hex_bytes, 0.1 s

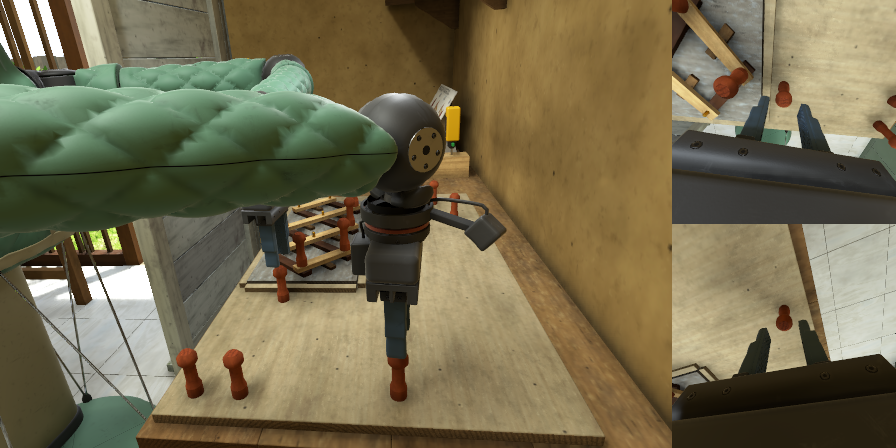R 50 281 367, 0 100 0, -23 0 -97, 38. L -115 282 591, 0 100 0, -23 0 -97, 38. Camera 387, -3 37 93, 100 7 0

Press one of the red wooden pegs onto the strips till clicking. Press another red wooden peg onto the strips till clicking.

800800800800800800A73800800800800800800A87
